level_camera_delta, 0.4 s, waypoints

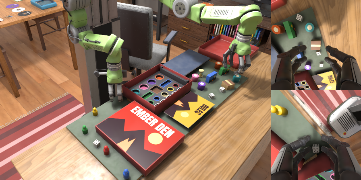R -91 710 825, 0 99 -12, -5 12 99, 28, tips 18 -22 147, 18 22 147, -18 22 147, -18 -22 147. L 468 619 925, 0 100 0, 38 0 -92, 53, tips 18 34 146, 18 -34 147, -18 -34 147, -18 35 147. Base. Camera 1546, 0 63 78, 100 0 0

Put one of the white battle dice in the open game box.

R500502500500500500490t500505500i500494500m500494500r500506500 L500500500500500500501i500500500m500500500r500500500 B500500500
